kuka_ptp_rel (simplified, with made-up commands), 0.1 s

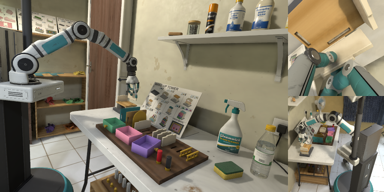R joints -36 45 73 0 54 -3, 622 405 892, 11 8 -99, 78 61 14, 6, tips 0 -11 146, -20 7 93, 7 9 148, -7 9 148, -98 -32 140. Torso joints 611. Base. Camera 730 -898 1153, -1 98 -20, 99 3 10

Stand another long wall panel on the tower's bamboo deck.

PTP_REL {A1 -0.08, A2 0.23, A3 -0.13, A4 -0.01, A5 -0.10, A6 0.08}
GRIP(0.0)
